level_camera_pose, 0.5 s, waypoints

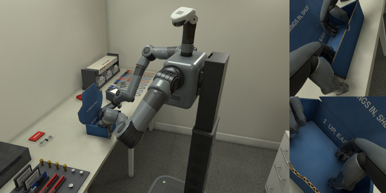R -243 847 1317, 1 100 0, -100 1 3, 56, tips 15 12 123, 27 87 124, 6 82 124, -16 87 121. L -221 839 1149, 0 100 0, 53 0 -85, 62, tips 16 -8 123, 27 -86 125, 6 -86 124, -16 -88 121. Base. Camera 865, 1 45 90, 100 -2 0
R439712579501600500400501503056t500500500i500500500m500500500r500500500 L445710537500600500553500415062t500500500i500500500m500500500r500500500 B500500500

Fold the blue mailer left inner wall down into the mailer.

R440716580502600500400502503060t502497501i500499500m500503501 L440709534501600493520493402062t500501500i500499500r500504500
